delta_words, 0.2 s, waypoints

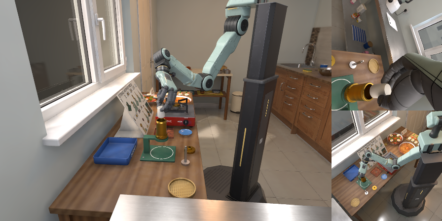R -20 308 871, -35 91 -23, 54 0 -84, 26, tips 20 32 148, 31 77 150, 8 78 150, -13 49 73. Base. Camera 561, 0 35 94, 100 1 0

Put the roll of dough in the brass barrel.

R right 1 down 1 tipaway 0 close 15t500504499i500498499m500498499r500500500
